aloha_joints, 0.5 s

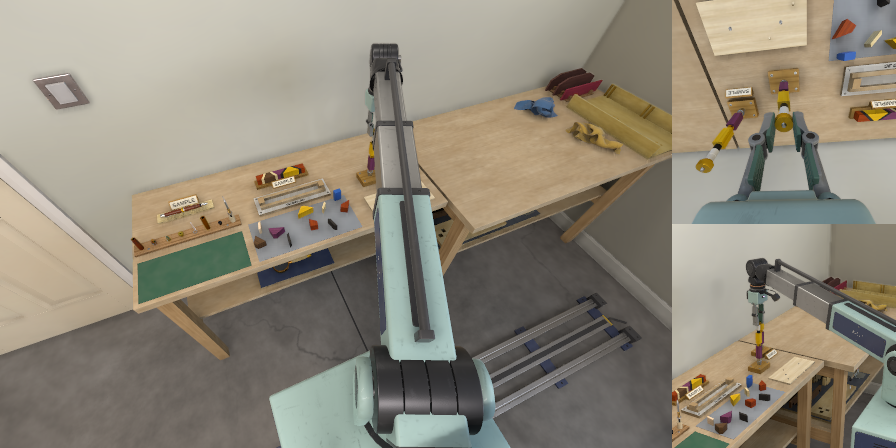R joints 23 98 163 163 0 -98 -20, 764 -311 225, 0 0 -100, 6 100 0, 22. Torso joints 656. Camera 24 141 838, 56 -23 -80, -39 -92 0
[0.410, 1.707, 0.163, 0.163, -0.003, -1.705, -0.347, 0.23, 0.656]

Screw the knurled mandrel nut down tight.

[0.410, 1.707, 0.163, 0.163, -0.002, -1.704, 0.925, 0.13, 0.656]
